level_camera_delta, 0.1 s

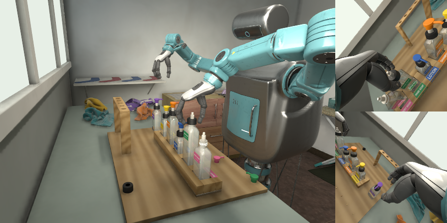R -19 135 1144, 12 98 -16, -79 0 -61, 44, tips 15 17 124, 24 77 125, 6 76 126. L 87 233 697, 1 100 0, 100 -1 9, 41, tips 15 -19 124, 24 -75 125, 6 -75 125. Base. Camera 447, 0 28 96, 100 -2 0

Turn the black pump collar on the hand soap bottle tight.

R500500500500500500499t500500500m500500500 L499499501501443500501t500500500i500500500m500500500 B500500500
